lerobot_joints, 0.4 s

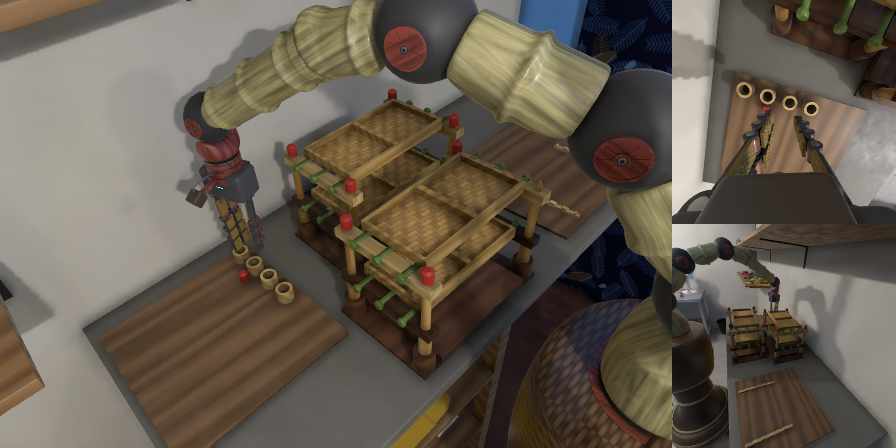R joints -18 37 23 61 0 59 89, 723 219 145, -1 -1 -100, -95 -33 2, 32. Torso joints 242. Base. Camera 25 516 811, 60 -44 -67, -66 -74 -10
{"j1.pos": -17.6, "j2.pos": 36.8, "j3.pos": 23.4, "j4.pos": 61.3, "j5.pos": -0.4, "j6.pos": 59.0, "j7.pos": 88.8, "grip.pos": 24, "t1.pos": 241.8, "forward.pos": 0.0, "left.pos": 0.0, "turn_left.pos": 0.0}

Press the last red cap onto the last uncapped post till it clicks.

{"j1.pos": -18.2, "j2.pos": 48.0, "j3.pos": 21.6, "j4.pos": 52.6, "j5.pos": -0.6, "j6.pos": 57.4, "j7.pos": 93.3, "grip.pos": 24, "t1.pos": 241.8, "forward.pos": 0.0, "left.pos": 0.0, "turn_left.pos": 0.0}
